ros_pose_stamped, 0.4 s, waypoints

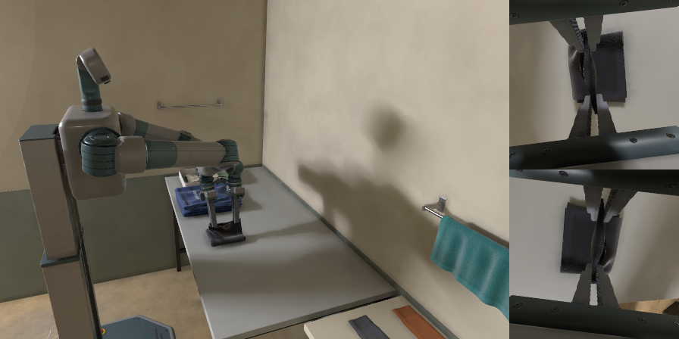R 499 63 83, 6 -30 -95, -3 -95 30, 11. L 610 63 82, -7 -30 -95, -2 96 -29, 11. Base. Camera 134 -1294 900, 36 86 -36, 92 -38 2
right_pose: {position: {x: 0.4988, y: 0.0629, z: 0.0828}, orientation: {x: 0.988, y: -0.011, z: 0.034, w: 0.151}}
right_gripper: {position: 0.0107}
left_pose: {position: {x: 0.6101, y: 0.0628, z: 0.0818}, orientation: {x: 0.004, y: -0.988, z: 0.149, w: 0.036}}
left_gripper: {position: 0.0114}
base: {forward: 0.0000, left: 0.0000, turn_left: 0.000}

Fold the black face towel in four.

right_pose: {position: {x: 0.4990, y: 0.0905, z: 0.0629}, orientation: {x: 0.982, y: -0.010, z: 0.036, w: 0.186}}
right_gripper: {position: 0.0054}
left_pose: {position: {x: 0.6103, y: 0.0902, z: 0.0620}, orientation: {x: 0.006, y: -0.982, z: 0.187, w: 0.034}}
left_gripper: {position: 0.0065}
base: {forward: 0.0005, left: 0.0003, turn_left: 0.000}
